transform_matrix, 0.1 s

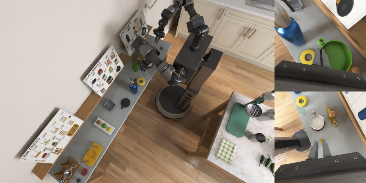R 449 -174 1044, 9 42 -90, 98 -21 0, 15. L 465 198 976, 46 41 -78, 67 -75 0, 4. Base. Camera -6 811 2250, 25 -30 -92, -85 -52 -7
right matrix: 0.190 0.978 0.087 0.449 0.884 -0.209 0.417 -0.174 0.426 -0.002 -0.905 1.044; gripper: 0.015
left matrix: 0.586 0.665 0.463 0.465 0.522 -0.747 0.413 0.198 0.620 0.000 -0.785 0.976; gripper: 0.004
base: 0.000 0.000 0.000

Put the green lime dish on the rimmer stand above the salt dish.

right matrix: 0.190 0.978 0.088 0.449 0.885 -0.209 0.417 -0.172 0.426 -0.002 -0.905 1.045
left matrix: 0.586 0.665 0.462 0.455 0.527 -0.747 0.406 0.187 0.615 0.006 -0.788 0.967; gripper: 0.000
